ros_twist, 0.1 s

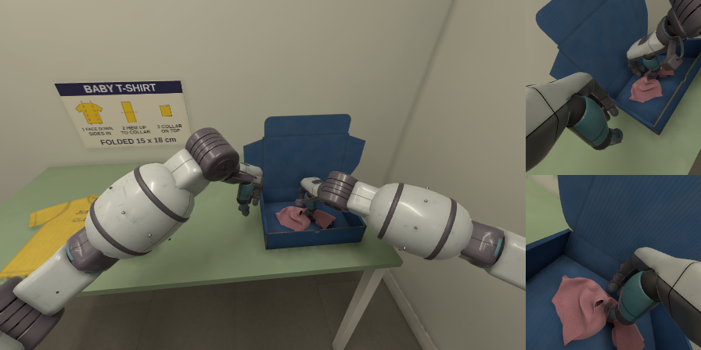R 820 -216 821, 20 0 -98, 98 1 20, 25, tips 21 35 153, 30 81 154, 6 81 154. L 727 -12 931, -1 1 -100, -89 46 1, 28, tips 21 -34 153, 30 -82 155, 6 -82 154. Base. Head -5 35. Camera 233 -8 1380, 82 -7 -57, -9 -100 0

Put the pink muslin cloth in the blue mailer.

right_twist: {linear: {x: -0.016, y: -0.003, z: 0.072}, angular: {x: 0.00, y: 0.11, z: -0.02}}
right_gripper: {position: 0.025}
right_thumb: {thumb_x: 0.000, thumb_y: 0.000, thumb_z: 0.000}
right_index: {index_x: 0.000, index_y: 0.000, index_z: 0.000}
right_middle: {middle_x: 0.000, middle_y: 0.000, middle_z: 0.000}
left_twist: {linear: {x: 0.000, y: 0.000, z: 0.000}, angular: {x: 0.00, y: 0.00, z: 0.00}}
left_gripper: {position: 0.028}
left_thumb: {thumb_x: 0.000, thumb_y: 0.000, thumb_z: 0.000}
left_index: {index_x: 0.000, index_y: 0.000, index_z: 0.000}
left_middle: {middle_x: 0.000, middle_y: 0.000, middle_z: 0.000}
cmd_vel: {linear: {x: 0.000, y: 0.000}, angular: {z: 0.00}}
head: {pan: 0.00, tilt: 0.00}
